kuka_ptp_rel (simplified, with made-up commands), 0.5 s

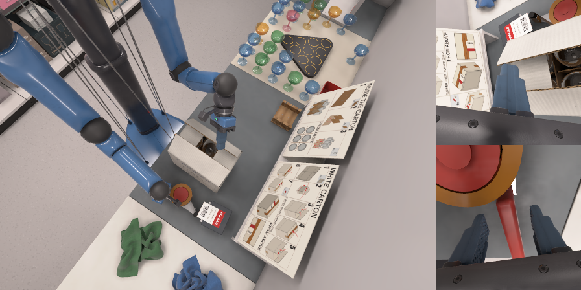R joints -12 24 52 -3 -83 161, 522 -128 54, -12 -7 -99, 53 -85 0, 55. L joints 6 9 124 28 -97 88, 555 164 381, 55 -41 -73, -79 0 -61, 0. Torso joints 822. Base. Camera 715 -29 1105, -22 24 -94, 58 81 7

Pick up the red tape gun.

R: PTP_REL {A1 0.07, A2 4.43, A3 -13.85, A4 -0.10, A5 9.41, A6 0.37}
